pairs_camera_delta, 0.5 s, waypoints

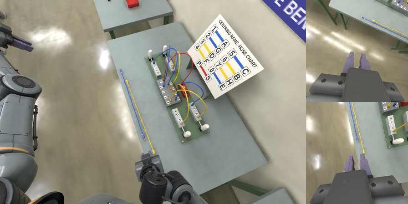R -27 235 586, -13 -5 99, 95 -29 11, 20. L -598 -267 646, 36 11 93, 55 78 -30, 20. Base. Camera 970, 0 -36 -93

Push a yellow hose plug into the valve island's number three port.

R: position x=+1 y=+0 z=-2 rotation rx=+0.0 ry=-0.1 rz=+0.2 | L: position x=+14 y=+5 z=-4 rotation rx=+8.4 ry=-9.3 rz=-5.5 | base forward=+0 left=+0 turn_left=+0.0
